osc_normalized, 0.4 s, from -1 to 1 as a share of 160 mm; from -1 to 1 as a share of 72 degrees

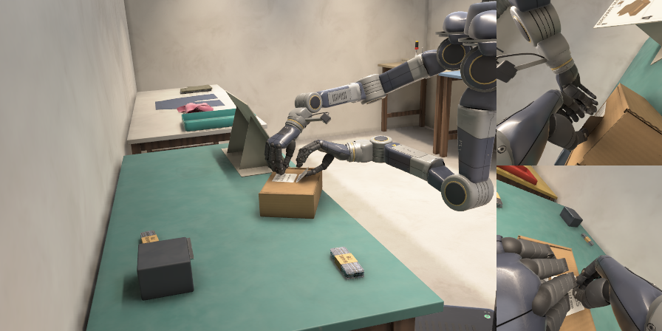R 603 58 97, 10 14 -98, 56 81 17, 0, tips 15 41 124, 21 51 125, 4 49 125, -13 51 122, -28 53 109. L 531 55 103, 70 40 -59, -67 8 -74, 21, tips 15 -28 124, 21 -64 125, 4 -64 125, -12 -64 122, -27 -66 110. Base. Camera 334 1348 533, 27 -92 -30, -96 -26 -7

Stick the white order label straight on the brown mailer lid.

[-0.022, -0.046, -0.133, -0.034, 0.020, 0.000, 0.99, 0.000, 0.000, 0.000, 0.000, 0.000, 0.000, 0.000, 0.000, 0.000, 0.000, 0.000, 0.000, 0.000, 0.000, 0.000, 0.000, 0.000, 0.000, 0.000, 0.000, 0.000, 0.59, -0.001, -0.011, 0.006, 0.000, 0.000, 0.000, 0.000, 0.000, 0.000, 0.000, 0.000, 0.000, 0.000, 0.000, 0.000, 0.000, 0.000, 0.000]
